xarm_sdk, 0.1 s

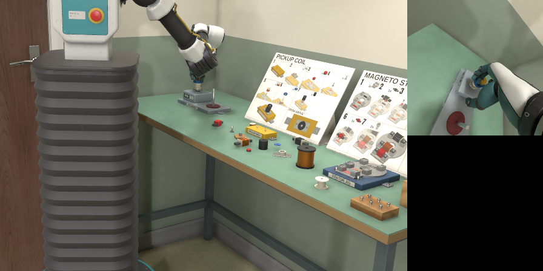R 504 -396 132, 1 0 -100, 91 42 1, 48, tips 15 13 125, 24 79 126, 6 73 124, -10 41 66, -21 39 59. Base. Camera -1808 -244 569, 95 -8 -29, -7 -100 3
arm.set_servo_cartesian([503.9, -396.4, 131.6, 179.6, 0.1, 115.0])
arm.set_gripper_position(424)
arm.move_thumb(15.3, 13.0, 124.6)
arm.move_index(24.0, 78.5, 125.7)
arm.move_middle(6.3, 73.5, 123.7)
arm.move_ring(-9.7, 40.7, 65.7)
arm.move_little(-21.4, 39.4, 59.3)
base.move(0.0, 0.0, 0.0)

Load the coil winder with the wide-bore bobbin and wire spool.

arm.set_servo_cartesian([506.2, -385.1, 129.1, 180.0, -0.2, 115.3])
arm.set_gripper_position(484)
arm.move_thumb(15.3, 12.4, 124.5)
arm.move_index(23.7, 80.6, 125.4)
arm.move_middle(7.3, 85.5, 126.7)
arm.move_ring(-9.7, 40.7, 65.9)
arm.move_little(-21.2, 39.3, 58.8)
base.move(0.0, 0.1, 0.0)
